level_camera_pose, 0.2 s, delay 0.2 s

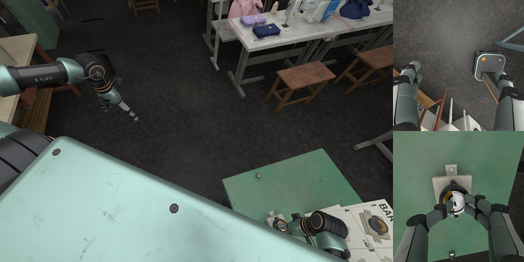R 375 824 -7, -15 99 -3, -95 -15 -29, 18, tips 0 -18 146, 12 17 147, -12 18 147. L -328 579 424, 0 100 0, 92 0 -39, 126, tips 0 75 145, 12 -74 147, -12 -74 147. Base. Camera 1689, 0 87 50, 100 0 0
R594706248485599497405485471018t500500500i500500500m500500500 L418645356500600500592500461126t500500500i500500500m500500500 B500500500

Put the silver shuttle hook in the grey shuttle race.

R594708248485599497405485471003t500511496i500492497m500491497
